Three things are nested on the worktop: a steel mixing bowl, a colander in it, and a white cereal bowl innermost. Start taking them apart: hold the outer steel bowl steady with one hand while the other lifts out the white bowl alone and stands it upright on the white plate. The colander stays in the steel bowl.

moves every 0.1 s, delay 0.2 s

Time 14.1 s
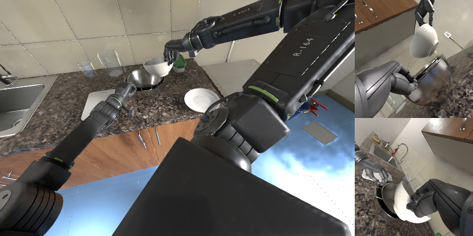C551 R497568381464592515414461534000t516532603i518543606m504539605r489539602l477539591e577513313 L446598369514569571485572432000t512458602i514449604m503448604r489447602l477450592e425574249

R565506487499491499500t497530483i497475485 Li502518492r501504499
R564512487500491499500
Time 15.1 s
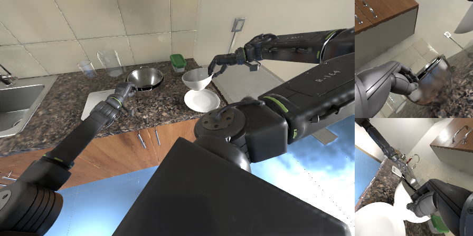C551 R542583373461592506409461514000t515532603i518543606m504539605r489539602l477539591e590527301 L445598369514569571485572432000t512458602i519449604m503448604r489447602l477450592e424574249

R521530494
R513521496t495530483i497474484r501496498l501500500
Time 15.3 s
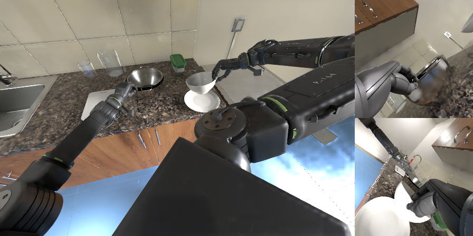C551 R545586372461592505409461512000t515532603i518543606m504539605r489539602l477539591e591530301 L445598369514569571485572432000t512458602i519449604m503448604r489447602l477450592e424574249

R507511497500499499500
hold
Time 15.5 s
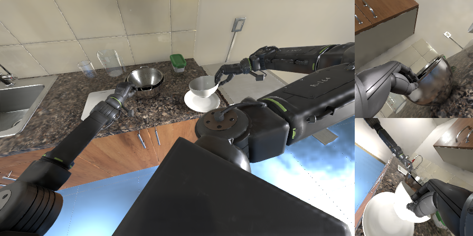C551 R549592372461592504409461511000t515532603i518543606m504539605r489539602l477539591e592533302 L445598369514569571485572432000t513458602i520449604m503448604r489447602l477450592e424575249

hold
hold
